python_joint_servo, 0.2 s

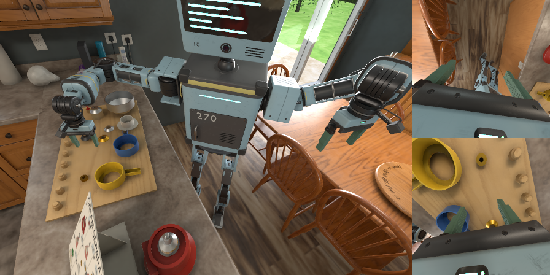R joints 87 97 -79 109 -89 89 -6, 306 -549 144, 1 1 -100, 31 -95 0, 71. L joints 17 116 23 115 128 -104 63, 271 404 388, 0 0 -100, 49 -87 0, 110. Torso joints 513. Base. Camera 786 75 797, -71 -12 -69, -23 97 6
right.servo_j([1.526, 1.698, -1.376, 1.910, -1.545, 1.548, -0.106])
right.gripper.move(0.071)
left.servo_j([0.294, 2.022, 0.397, 2.015, 2.227, -1.817, 1.095])
left.gripper.move(0.110)
torso.move(0.513)
base.move(0.000, 0.000, 0.000)

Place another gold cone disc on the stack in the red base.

right.servo_j([1.585, 1.795, -1.466, 1.815, -1.543, 1.524, -0.221])
left.servo_j([0.289, 2.024, 0.396, 2.015, 2.226, -1.814, 1.094])
